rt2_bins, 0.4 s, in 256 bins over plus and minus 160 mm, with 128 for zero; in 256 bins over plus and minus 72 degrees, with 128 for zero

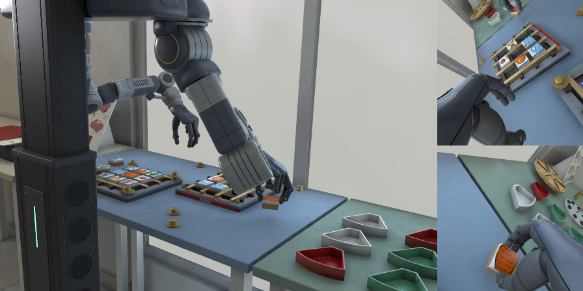R 355 -300 67, 0 0 -100, 43 -90 0, 41, tips 15 19 124, 24 75 125, 7 75 125, -10 40 60, -21 40 54. L 523 167 124, 0 0 -100, 0 100 0, 49, tips 16 -14 124, 24 -79 125, 7 -79 126, -10 -40 66, -22 -39 60. Base. Camera -691 -883 491, 78 58 -23, 60 -80 2

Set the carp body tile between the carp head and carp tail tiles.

0 152 173 145 128 128 156 186 128 128 128 128 128 128 128 128 128 128 129 127 128 129 127 128 128 128 128 128 128 125 128 128 128 128 128 128 128 128 128 128 128 128 128 128 128 128 128 128
